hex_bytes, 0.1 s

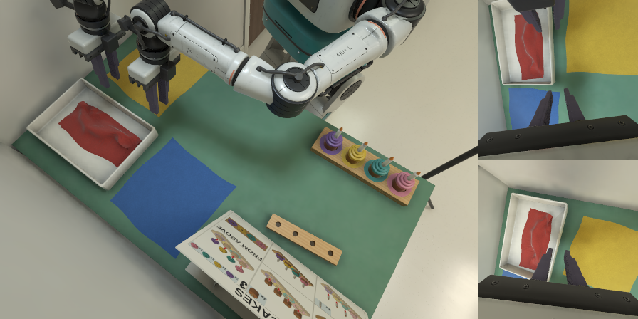R -356 678 508, -18 97 -13, 49 20 85, 30. L -212 678 426, -17 98 -14, 48 21 85, 30. Base. Camera 1590, 0 93 37, 100 0 0

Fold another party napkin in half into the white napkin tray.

803807803800800800C32800800800800800800C3878F803776
